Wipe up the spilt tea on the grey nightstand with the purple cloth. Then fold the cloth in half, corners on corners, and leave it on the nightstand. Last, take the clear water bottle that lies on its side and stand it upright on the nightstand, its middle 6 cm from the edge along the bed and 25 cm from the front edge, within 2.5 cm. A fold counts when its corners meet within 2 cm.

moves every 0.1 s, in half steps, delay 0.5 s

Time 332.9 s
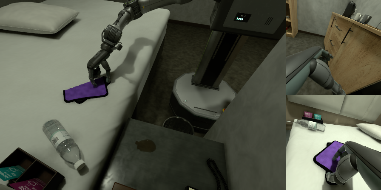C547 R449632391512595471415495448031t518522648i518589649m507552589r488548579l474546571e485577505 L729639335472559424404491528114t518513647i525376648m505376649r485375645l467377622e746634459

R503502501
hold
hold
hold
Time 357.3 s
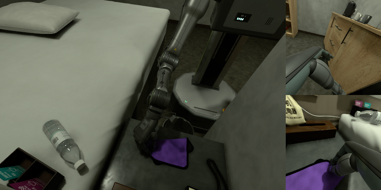C547 R515664315528592473416509446000t519545649i519564650m507552587r488548577l475547570e540621428 L729639334472559424404490528114t518513647i525376648m505376649r485375645l467377622e746634459

Rm500500496r499501497l500500497
Rr499501497
Rm500501497r500501497l500501498
Rl500501498
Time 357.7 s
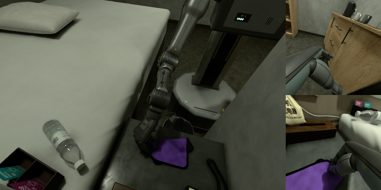C547 R515664315528592473416509446000t518546649i519563650m508552581r489548573l475547566e540621428 L729639334472559424404490528114t518513647i525376648m505376649r485375645l467377622e746634459

Rr500501498
Rm500501499r499501498l500501499
Rr499502499l500501499
hold
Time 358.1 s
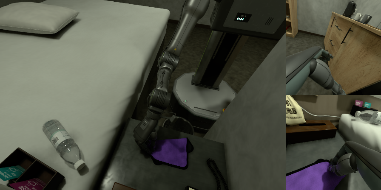C547 R515664315528592473416509446000t518546649i519563650m508552577r488548570l475548563e540621428 L729639334472559424404490528114t518513647i525376648m505376649r485375645l467377622e746634459

Rr500502499
hold
hold
hold
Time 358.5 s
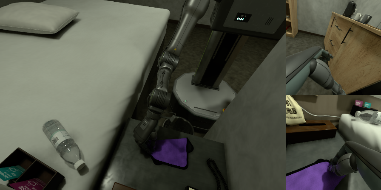C547 R515664315528592473416509446000t518546649i519563650m508553575r488549567l474549561e540621428 L729639334472559424404490528114t518513647i525376648m505376649r485375645l467377622e746634459

hold
hold
hold
hold
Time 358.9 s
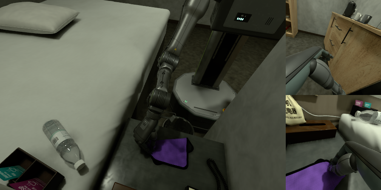C547 R515664315528592473416509446000t518546649i519563650m508553575r488551566l474550560e540621428 L729639334472559424404490528114t518513647i525376648m505376649r485375645l467377622e746634459

hold
hold
hold
hold
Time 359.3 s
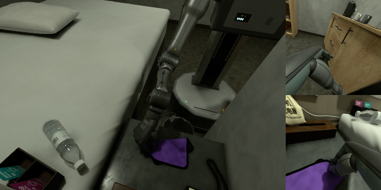C547 R515664315528592473416509446000t518546649i519563650m508553575r488551566l474550560e540621428 L729639334472559424404490528114t518513647i525376648m505376649r485375645l467377622e746634459

hold
hold
hold
hold
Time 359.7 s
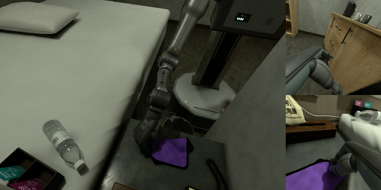C547 R515664315528592473416509446000t518546649i519563650m508553575r488551566l474550560e540621428 L729639334472559424404490528114t518513647i525376648m505376649r485375645l467377622e746634459

hold
hold
hold
hold
